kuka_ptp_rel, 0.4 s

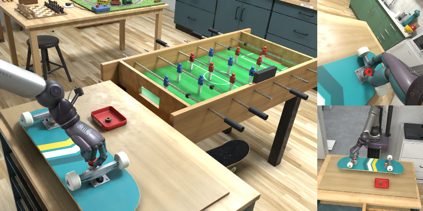R joints -4 13 -15 112 -39 35 73, 498 -136 109, -1 2 -100, 59 -81 -2, 16, tips 14 31 124, 24 63 125, 7 61 125, -10 43 56, -22 42 51. Torso joints 578. Camera 197 -854 774, 51 69 -52, 82 -57 6

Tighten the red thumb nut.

PTP_REL {A1 -3.64, A2 13.15, A3 -4.15, A4 -17.62, A5 14.37, A6 30.75, A7 29.61}
GRIP(1.3)
